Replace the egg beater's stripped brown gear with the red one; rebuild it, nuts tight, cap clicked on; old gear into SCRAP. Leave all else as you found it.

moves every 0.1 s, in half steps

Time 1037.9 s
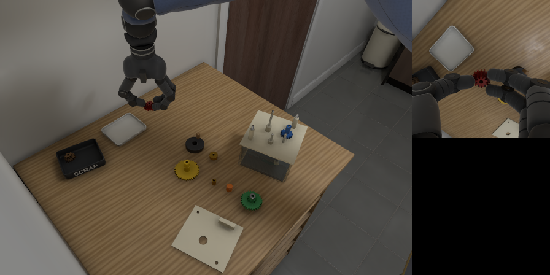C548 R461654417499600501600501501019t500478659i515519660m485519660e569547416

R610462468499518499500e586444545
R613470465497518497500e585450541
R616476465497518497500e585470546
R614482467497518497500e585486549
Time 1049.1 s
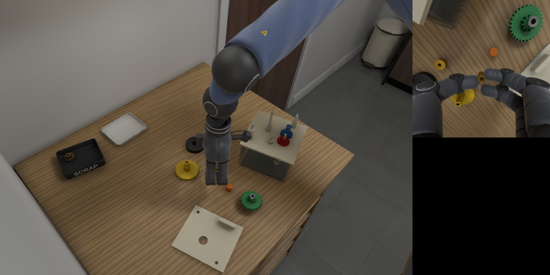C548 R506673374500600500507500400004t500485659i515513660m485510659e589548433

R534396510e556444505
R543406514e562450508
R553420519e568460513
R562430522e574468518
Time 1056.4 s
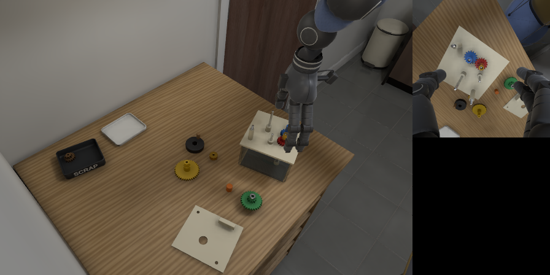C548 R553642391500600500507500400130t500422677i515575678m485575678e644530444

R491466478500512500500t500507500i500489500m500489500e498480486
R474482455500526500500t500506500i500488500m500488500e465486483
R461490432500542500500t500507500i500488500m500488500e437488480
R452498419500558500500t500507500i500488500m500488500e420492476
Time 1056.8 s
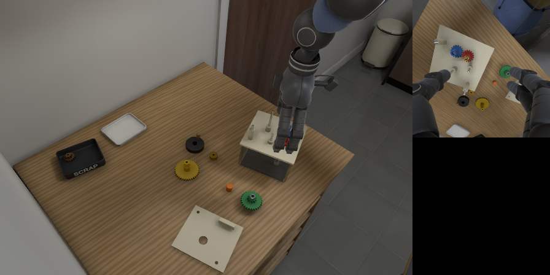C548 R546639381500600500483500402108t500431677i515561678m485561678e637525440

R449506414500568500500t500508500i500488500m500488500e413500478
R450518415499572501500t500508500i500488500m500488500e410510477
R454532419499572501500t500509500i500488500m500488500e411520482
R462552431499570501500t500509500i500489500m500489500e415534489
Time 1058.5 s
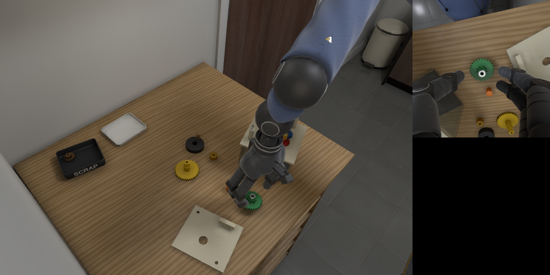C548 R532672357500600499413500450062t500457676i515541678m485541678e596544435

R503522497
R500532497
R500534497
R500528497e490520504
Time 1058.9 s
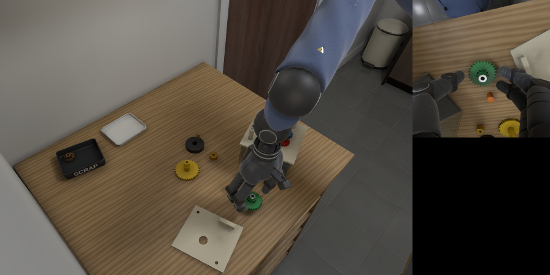C548 R532679357500600499413500450062t500457676i515541678m485541678e593549436

R500518497e494512503
R500508497
hold
hold
hold
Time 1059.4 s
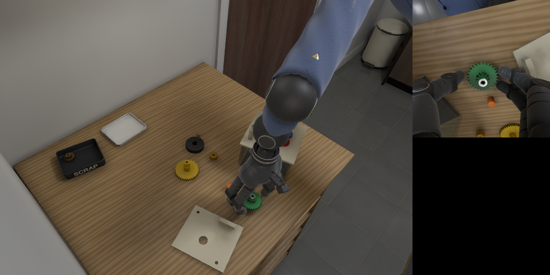C548 R532682357500600499413500450062t500457676i515541678m485541678e592550436

Rt500504500i500496500m500496500
hold
Rt500504500i500496500m500496500
Rt500504500i500496500m500496500
Rt500504500i500496500m500496500
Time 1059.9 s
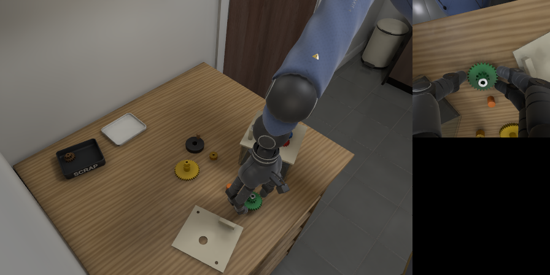C548 R532682357500600499413500450054t500461676i515537678m485537678e592550436

Rt500504500i500496500m500496500
Rt500504500i500496500m500496500
Rt500499500i500496500m500496500
Rt500501500i500499500m500499500
Rt500505499i500498499m500498499
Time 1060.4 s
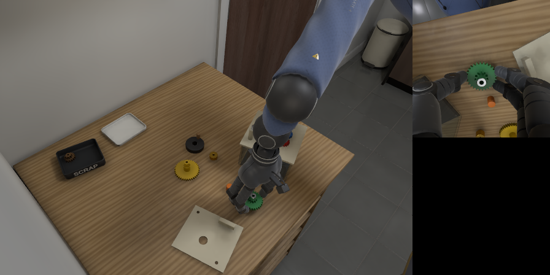C548 R532682357500600499413500450048t500463677i515533678m485533678e592550436

Rt500509498i500497499m500496499
Ri500496499
R500492497t500508498i500494499m500494499
R502484496
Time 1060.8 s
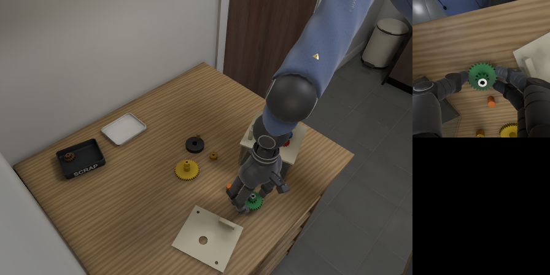C548 R532682357500600499413500450046t500465676i515534678m485534678e592550436

R501466499500496500500t500507499
R501442501500492500500
R504420504500486500500e540450496
R508406512501478499500e553438495
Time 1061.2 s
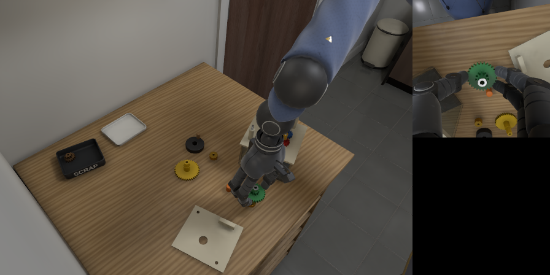C548 R533670358500600499417499445046t500465676i515533678m485533678e598542435

R511402523501474499500e564442501
R514410536500472500500e573454508
R520424550500472500500e580464515
R524442563501474499500e581478519
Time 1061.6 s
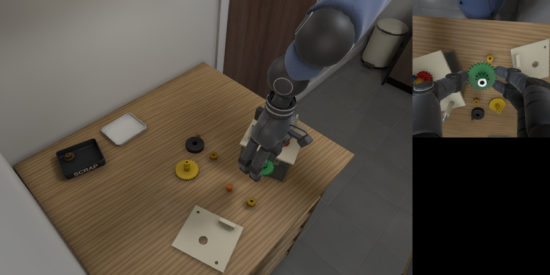C548 R536651366500600499430499429046t500465676i515533678m485533678e614531436

R527460573501474499500e580492524
R533476582501474499500e581502531
R534492583501476499500e575512531
R530506573501482499500e561518527
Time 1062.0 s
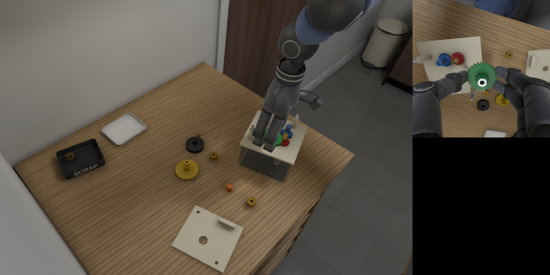C548 R543646384500600499445499416046t500465676i515533678m485533678e632530442

R520516550501488499500
R508520523503494500500
R501516504503498500500
R500506497
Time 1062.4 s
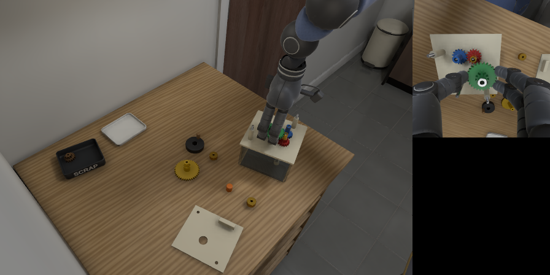C548 R546650392500600499450499413046t500465676i515533678m485533678e636534445

hold
hold
hold
hold
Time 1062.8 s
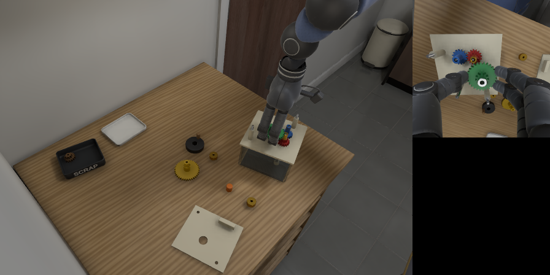C548 R546650392500600500450500413046t500465676i515533678m485533678e636534445

R499498499
R499500499
R500502497
R500504497
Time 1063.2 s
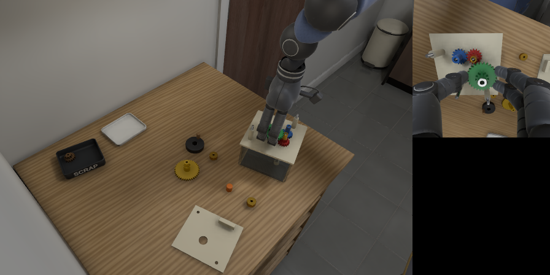C548 R546651392500600500450500413046t500465676i515533678m485533678e636534445

R500504497
R500504497
R500506497
R500508497
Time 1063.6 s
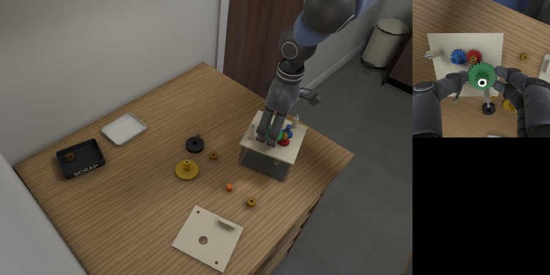C548 R545652392500600500450500413046t500465676i515533678m485533678e635535446

R500508497
R500508497
R500508497
R500508497
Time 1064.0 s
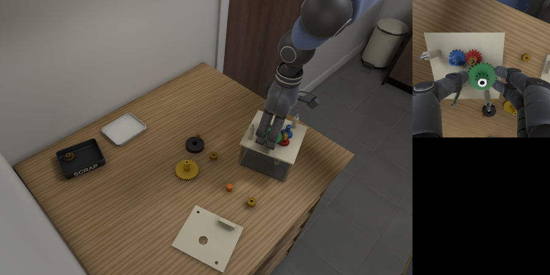C548 R545655392500600500450500413046t500465676i515533678m485533678e634536446

R500508497
R500508497
R500508497
R502506496e499504501
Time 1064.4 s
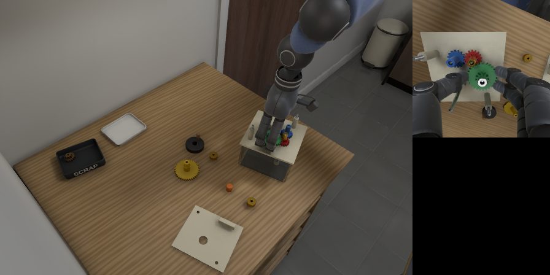C548 R545657392500600500450500413046t500465676i515533678m485533678e634538447

Re501500501
R500498497
R500498497
hold
Rt500504499i500497499m500497499
Rt500501500i500499500m500499500
Rt500498500i500502500m500502500
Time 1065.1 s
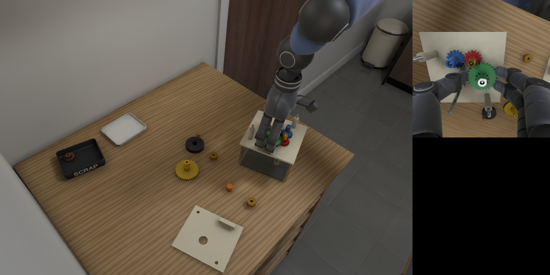C548 R545657392500600500450500413047t500464677i515534678m485534678e633537447

Rt500497500i500503500m500503500
Rt500496500i500504500m500504500
Rt500494500i500506500m500506500
hold
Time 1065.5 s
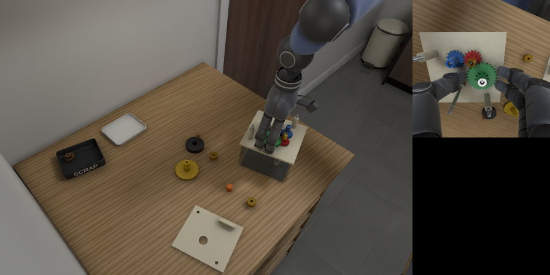C548 R545657392500600500450500413057t500459677i515539678m485539678e633537447

hold
hold
Ri500501500
R500490497
R500476497
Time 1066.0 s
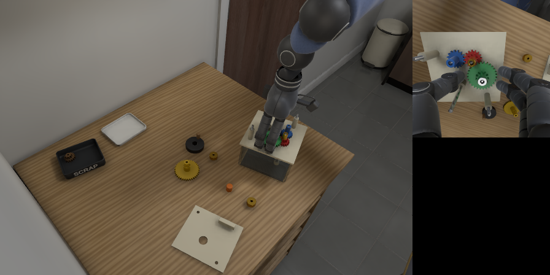C548 R545656392500600500450500413061t500457677i515541678m485541678e634537447

R500458497
R502442496
R499426496500498500500e525466482
R494414497500494500500e525456477
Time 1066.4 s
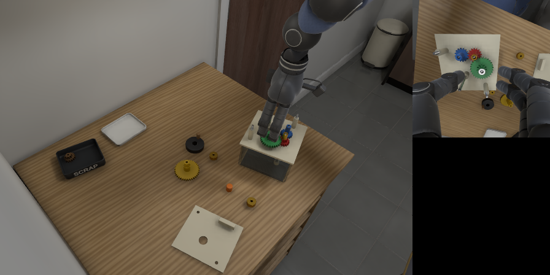C548 R545643392500600500451500413061t500457677i515541678m485541678e638531444

R485414495500492500500e517444465
R472428493501490499500e499436455
R451452491501490499500e472452458
R427478489500488500500e443478469
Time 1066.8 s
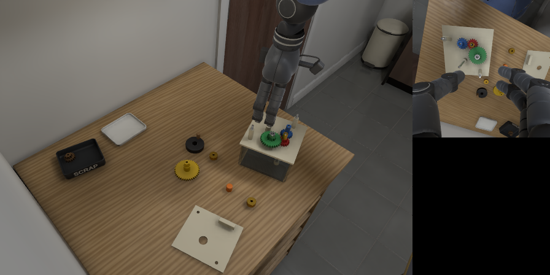C548 R537630391500600500458500409061t500457677i515541678m485541678e637519435

R406494487500486500500
R390498485500482500500
R383498484500480500500
R383498484501480501500e401500453
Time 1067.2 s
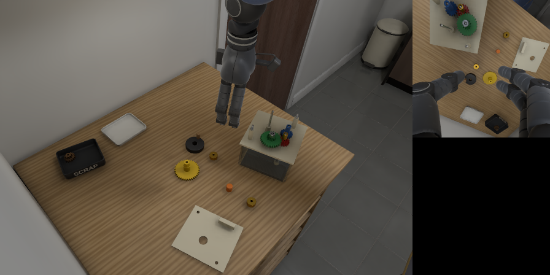C548 R513630389502600499471499404061t500457677i515541678m485541678e616518427

R387498482503480503500e407500450
R399496483503482503500e416504455
R420504488500484503500e433510467
R444518493500488503500
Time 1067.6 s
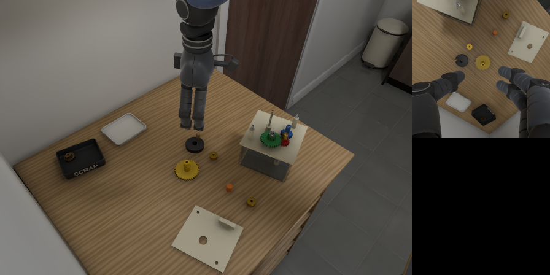C548 R492631386501600499484500401061t500457677i515541678m485541678e598517416

R463546496500488503500
R476578495501484501500e457558521
R485602495501482501500e457568527
R489614497501482501500e461566526
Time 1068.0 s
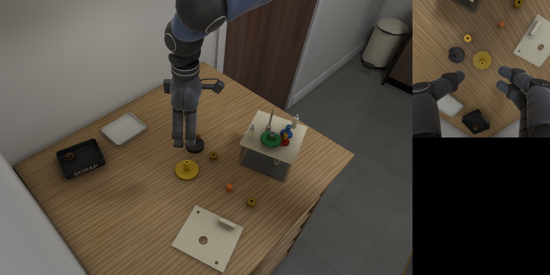C548 R487649386501600500496500400061t500457677i515541678m485541678e588527418

R493612496500484503500e465562522
R499604496500488503500
R500584497501490501500
R500556497
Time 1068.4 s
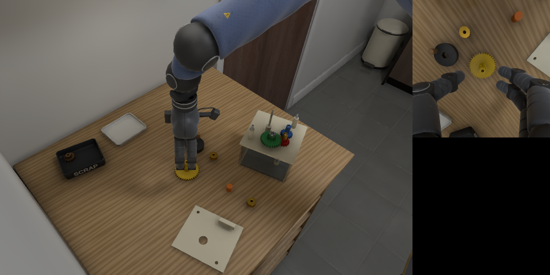C548 R486671386501600500505500400061t500457677i515541678m485541678e582539422

R500530497
hold
hold
hold
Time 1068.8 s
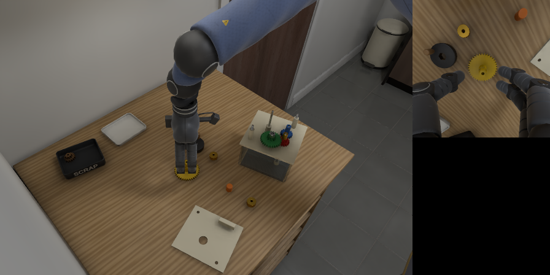C548 R487673386501600500505500400061t500457677i515541678m485541678e580542423

R500498497
R500504497t500508500i500492500m500492500
R503514497t500512500i500489500m500488500
R503524497t500512500i500489500m500488500
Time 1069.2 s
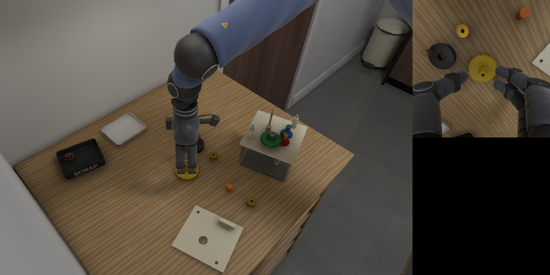C548 R487675386501600500505500400046t500465677i515534678m485533678e580543423

R501530499t500512500i500489500m500489500e490520504
R500528497t500505499i500496500m500497500e489520502
R499522496t500503500m500498500e491518503
R500514497t500503499i500498500m500498500e494514503
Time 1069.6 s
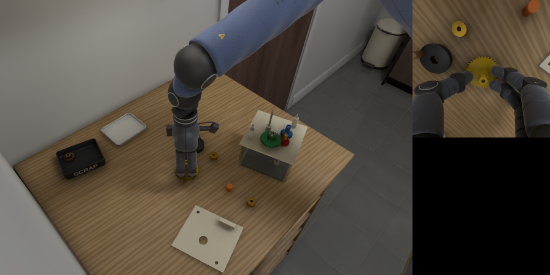C548 R487682385501600500505500400032t500473676i515527678m485527678e578546424

Rt500510497i500493498m500492498e497508503
Rt500501500i500499500m500499500
Rt500507499i500494499m500494499
Rt500496502i500501501m500502501
Rt500500501i500500501m500499500
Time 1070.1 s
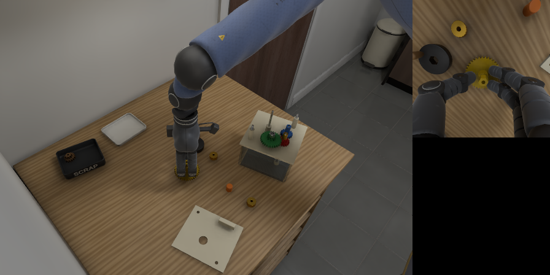C548 R487682386500600500505500400022t500478676i515523677m485522677e578546424

Rt500502501i500497501m500497501
hold
Rt500504500i500495500
Rt500504500i500495500m500495500
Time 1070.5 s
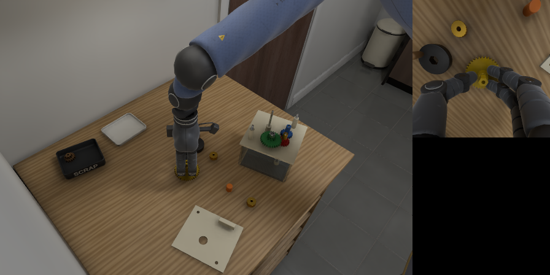C548 R487682386500600500505500400017t500481676i515520678m485519678e578546424

Rt500504500i500495500m500495500
Rt500504500i500495500m500495500
Rt500499500i500495500m500498500
Rt500501500i500499500
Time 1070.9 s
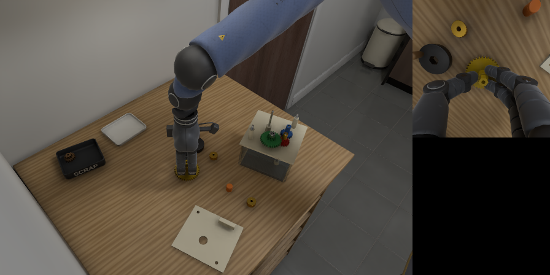C548 R487682386500600500505500400011t500482677i515515679m485516679e578546424

Rt500504499i500498499m500497499
Rt500507498m500496499
Rt500505498m500497499
R500492497i500497499m500496499
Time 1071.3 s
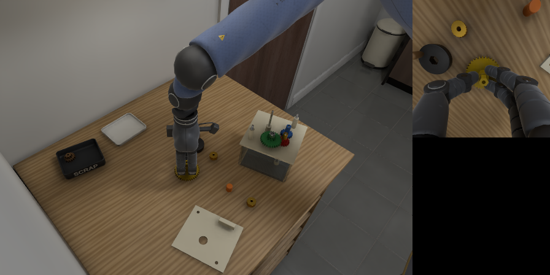C548 R487682386500600500505500400009t500484676i515516678m485516678e578546424

R500480497
R503460497i500496498m500495498
R504434499
R508414500t500504499e529454492
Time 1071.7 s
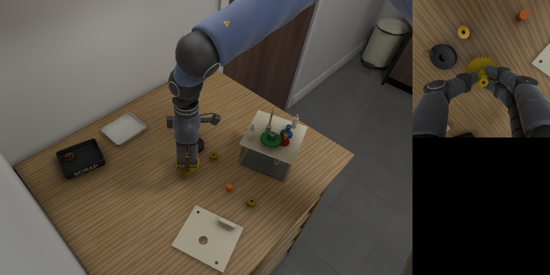C548 R487671386500600500505500400009t500484676i515515678m485515678e581542423

R518400502t500505498i500497499e538442491
R530398505e547444497
R536404510t500506498e552450503
R548416513i500496499e559456507
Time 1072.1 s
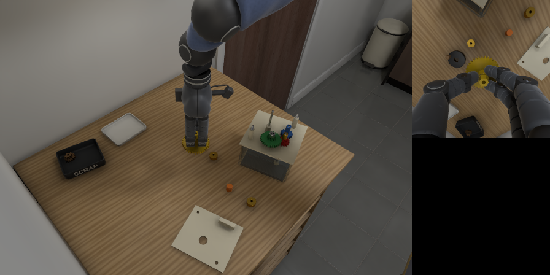C548 R494650388500600500505500400008t500484676i515515678m485515678e592529423

R560424517m500495498e568460513
R570434519e574466518
R581442522e583472524
R593454525e590480528
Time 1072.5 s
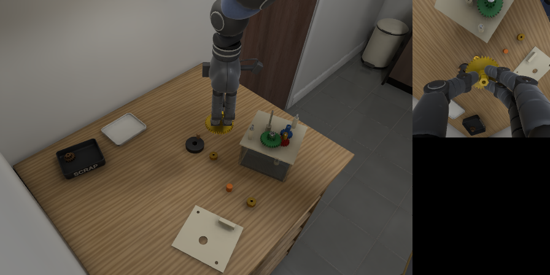C548 R511637393500600500505500400008t500484676i515515678m485515678e610521427

R598464528e595486531
R602476530e599494533
R608484530e604500534
R602492530e598506531
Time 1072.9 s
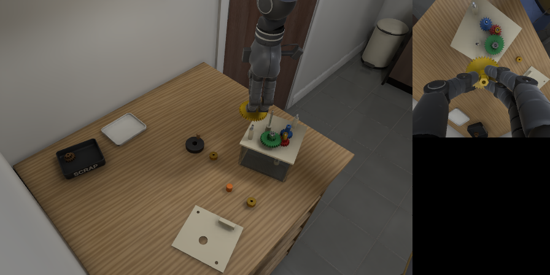C548 R534632400499600500504500400008t500484676i515515678m485515678e633518434

R590500525e585510527
R565508516
R534514507
R511512500
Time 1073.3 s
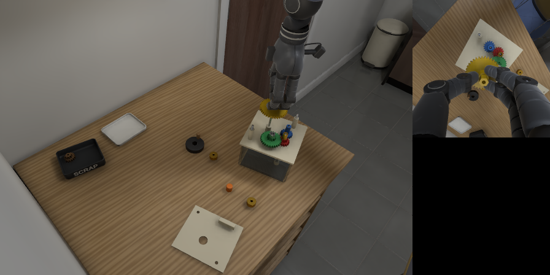C548 R545635404500600500505500400008t500484676i515515678m485515678e646520438

R501504499
hold
hold
hold
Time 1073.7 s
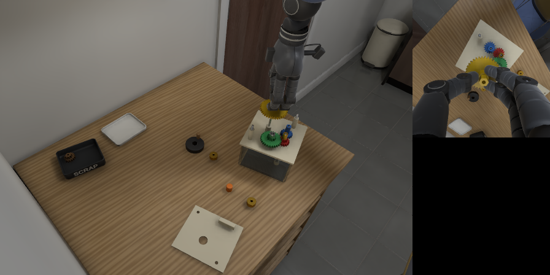C548 R546635404501600500504500400008t500484676i515515678m485515678e646521438

R500498497
R499500499
R499502499
R500504497
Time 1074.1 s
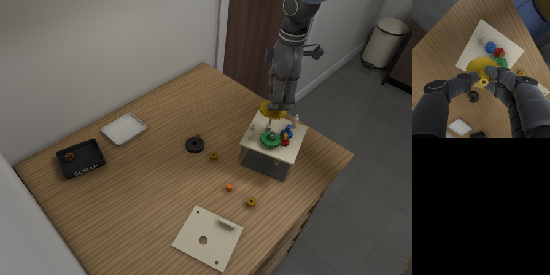C548 R545636404501600500504500400008t500484676i515515678m485515678e646521438

R500504497
R500504497
R502504496
R502504496
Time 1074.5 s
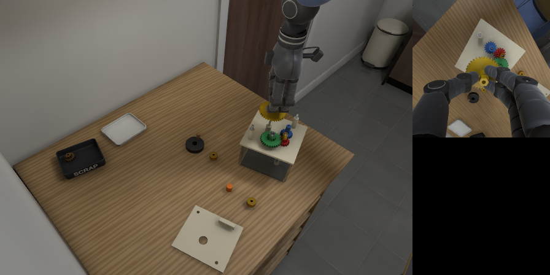C548 R545637404501600500505500400008t500484676i515515678m485515678e646522439

R500506497
R500508497
R500508497
R500508497
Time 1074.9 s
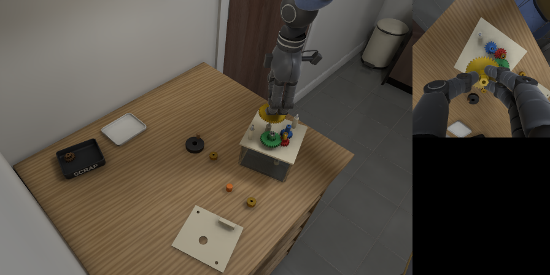C548 R545639404501600500504500400008t500484676i515515678m485515678e645523440

R500508497
R502508496
R502508496
R500508497
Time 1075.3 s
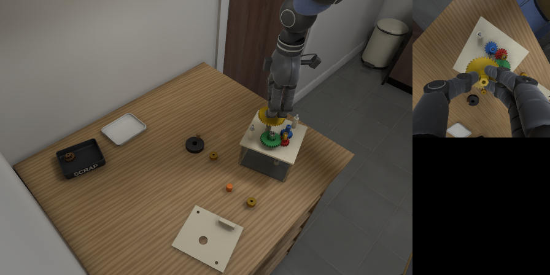C548 R545642404501600500504500400008t500484676i515515678m485515678e644524441

R500510497e498506504
R500510497e500504503
R500508497
R500508497
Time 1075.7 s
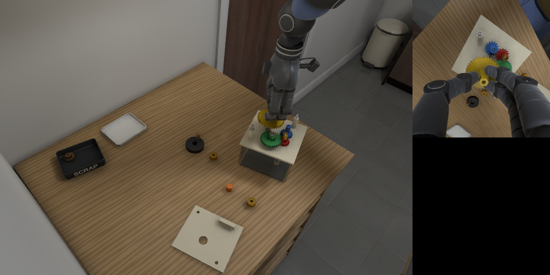C548 R545644404501600500505500400008t500484676i515515678m485515678e643525441

R500508497
R500508497
R500508497
R500508497
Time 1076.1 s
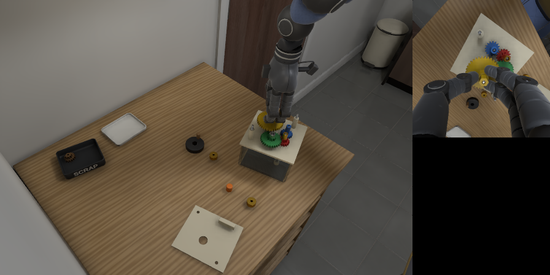C548 R545647404501600500505500400008t500484676i515515678m485515678e643526441

R500508497
R502508496
R502508496
R500508497
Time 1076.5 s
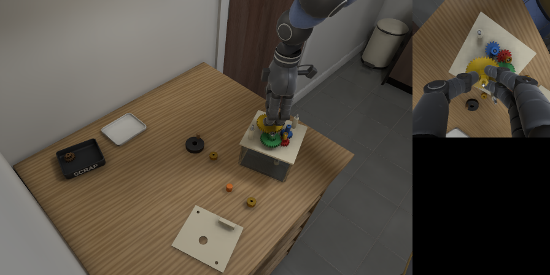C548 R545649404501600500505500400008t500484676i515515678m485515678e642527442

R500506497
R500504497
hold
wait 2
Rt500503499i500498499m500498499
